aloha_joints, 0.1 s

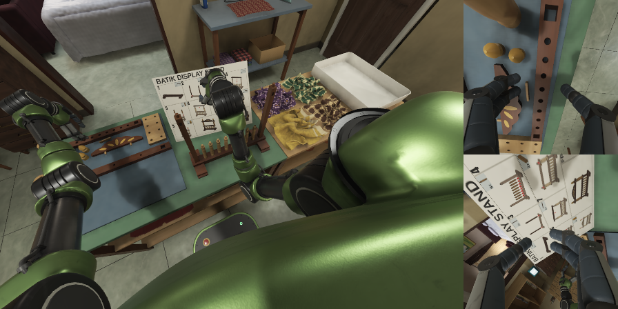R joints -11 16 140 -21 -75 -148, 596 -154 262, 71 15 -69, -68 41 -61, 28, tips 0 -23 145, 12 22 147, -12 22 147. L joints 16 58 47 11 -66 163, 802 414 86, 0 0 -100, 100 1 0, 64, tips 0 41 146, 12 -40 146, -12 -40 147. Torso joints 485. Base. Head -26 61. Camera 91 -29 673, 43 -21 -88, -43 -90 0
[0.288, 1.006, 0.823, 0.191, -1.155, 2.850, 0.50, 0.000, 0.041, 0.146, 0.012, -0.040, 0.146, -0.012, -0.040, 0.147, -0.199, 0.275, 2.441, -0.359, -1.304, -2.581, 0.22, 0.000, -0.023, 0.145, 0.012, 0.022, 0.147, -0.012, 0.022, 0.147, 0.485, 0.000, 0.000, 0.000, -0.449, 1.067]

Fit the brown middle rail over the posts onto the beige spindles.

[0.288, 1.012, 0.808, 0.192, -1.147, 2.849, 0.51, 0.000, 0.041, 0.146, 0.012, -0.040, 0.146, -0.012, -0.040, 0.147, -0.200, 0.278, 2.434, -0.359, -1.301, -2.580, 0.23, 0.000, -0.023, 0.145, 0.012, 0.022, 0.147, -0.012, 0.022, 0.147, 0.485, 0.000, 0.000, 0.000, -0.447, 1.067]
